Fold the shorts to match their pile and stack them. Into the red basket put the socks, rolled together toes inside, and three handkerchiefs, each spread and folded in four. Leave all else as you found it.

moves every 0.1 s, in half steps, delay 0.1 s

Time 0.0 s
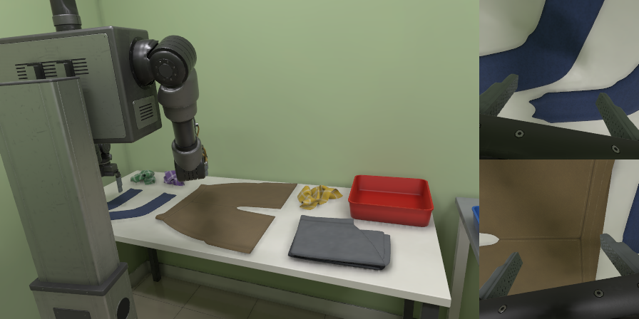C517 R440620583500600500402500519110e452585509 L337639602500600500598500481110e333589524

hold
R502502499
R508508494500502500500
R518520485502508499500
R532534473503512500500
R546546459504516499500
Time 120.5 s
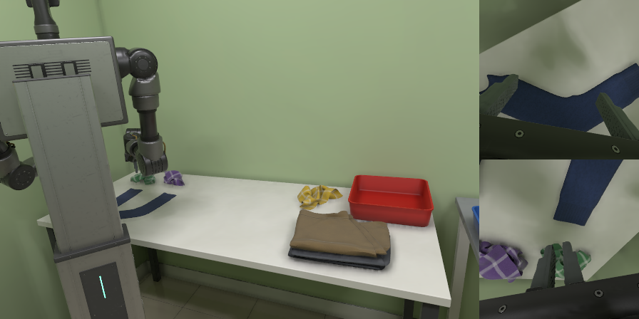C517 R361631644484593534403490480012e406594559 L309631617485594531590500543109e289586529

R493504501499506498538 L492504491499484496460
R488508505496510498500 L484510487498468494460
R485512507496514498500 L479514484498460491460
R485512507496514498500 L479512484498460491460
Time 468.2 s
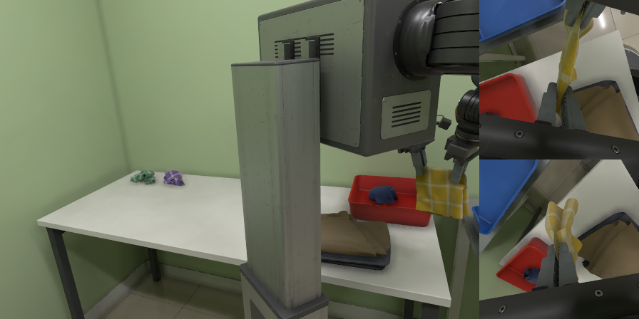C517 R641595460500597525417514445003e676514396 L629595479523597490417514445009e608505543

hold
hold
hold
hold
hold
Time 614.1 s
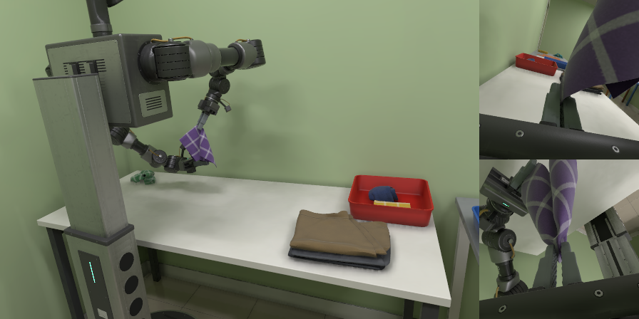C517 R447576612450582471551500414008e511502578 L453618619588488454453494412002e346573628

R514524488494530515500 L445464515523502533500
R514524491494530515500 L444466511523504533500
R515522490496532514500 L445468512524504535500
R514524488496532514500 L445466512524502535500
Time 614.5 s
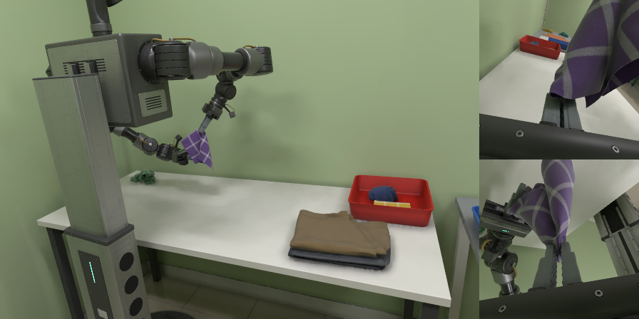C517 R449580610438576479533501406008e521511569 L443612622587514454454497411002e331554645

R514522488496530517500 L443464514524502535500
R512524490496530517500 L445464512523504533500
R506526495499526517500 L458462509520504533500
R497528497500524518500 L473462505519502531500e497416534
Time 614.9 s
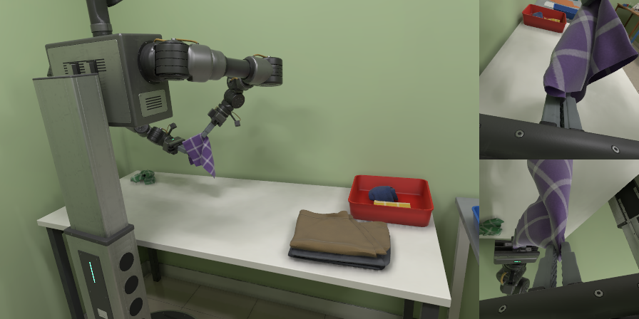C517 R452585608427568491512500401008e528521557 L432605624581541457453500412002e323537654

R494528500501520520500 L482460500516502531500
R494528500501520520500 L483462501516502531500
R496528498501520520500 L482460500516500531500
R493526498501520520500 L482460500517500530500
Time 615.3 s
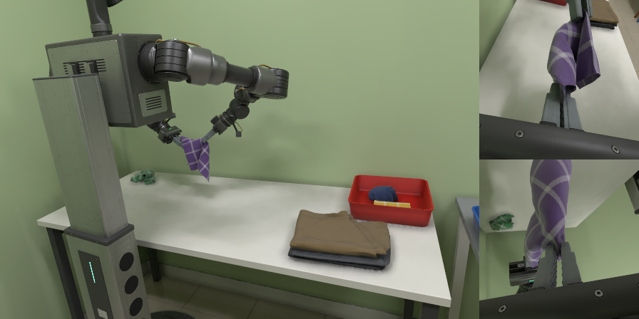C517 R451590608420559501500501400008e529529551 L428598625571559462453500412002e324525658

R493526498503520519500 L482458500516500528500
R493528498503520519500 L480458501516502528500
R496528498501522520500 L480458501514502530500
R497526500500520518500 L481460503514500530500
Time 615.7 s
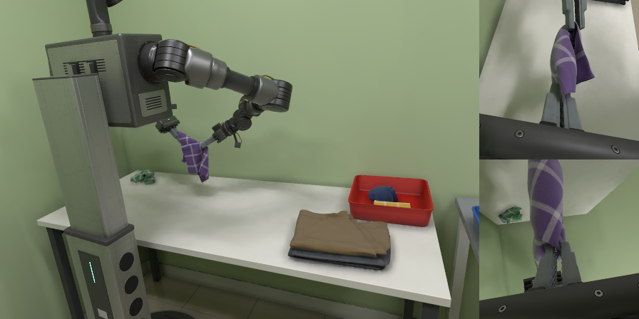C517 R450596608413547514485501401008e530541540 L424589625556577470453500412002e331508662

R499518498500514513500 L490472501511500519500
L497490500505500509500e521472500
Re503496500
L498500501
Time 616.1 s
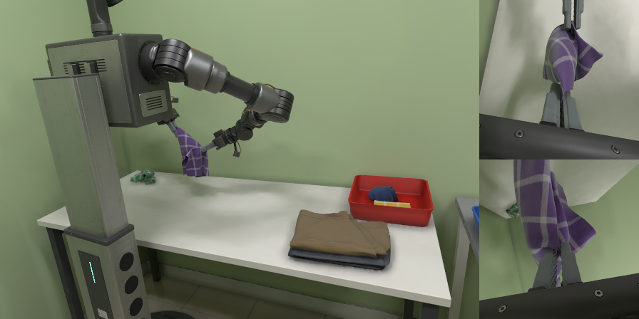C517 R450599607411540521477500403008e529545536 L422585625546585475453500412002e336501662

hold
hold
hold
R518512487504506507519 L496484498506500510500
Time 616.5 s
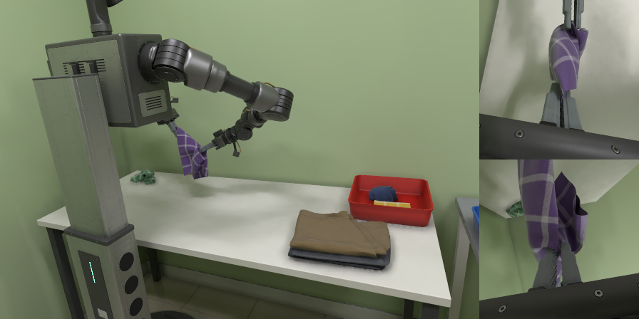C517 R449599608411540521477500403008e530544536 L422585625546585475453500412002e336500662

R536526478507514518500 L489470499511500519500
R547536469508518525500 L487462500515500527500
R548536467508518525500 L487462497516500528500
R540534469508514522500 L489460496517502533500
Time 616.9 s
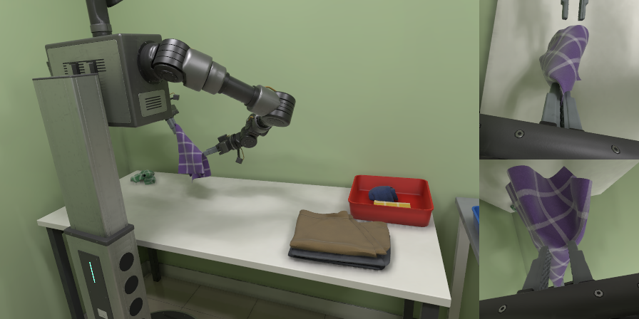C517 R456604604409529530469500405027e530550525 L420579625535592481453500412002e345489661

R528532477508510519500 L490458498518502534500
R520532480507508518500 L490456501520500536500e594414460
R519532482506508516500 L490456501520500536500e592416451
R520532478506508516500 L490454498521500537500e591426447
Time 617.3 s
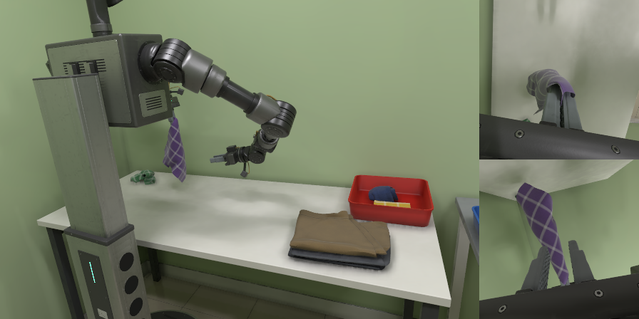C517 R461609599409517537463500407027e528554520 L418572625516598491452500412002e357477656

R520532478509508516500 L492454494521500537500e589440444
R522534476509508516500 L493452495521500537500e586442438
R520532480507508515500 L492458496518500534500e576452439
R511520488503504510500 L494472500511500522500e549470456
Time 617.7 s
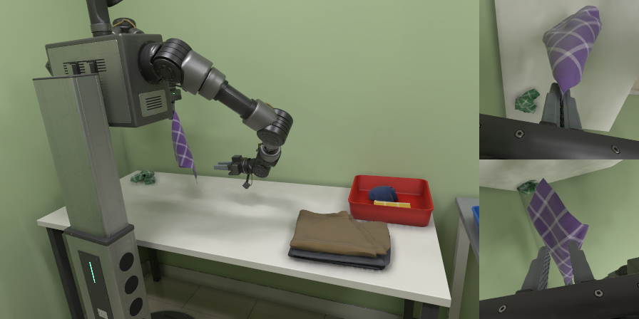C517 R466617595410503543457500410027e523562516 L416562624489599506452500412002e378461643

R505506496501502504500
R498500501
L497500503500500500500
L498500501
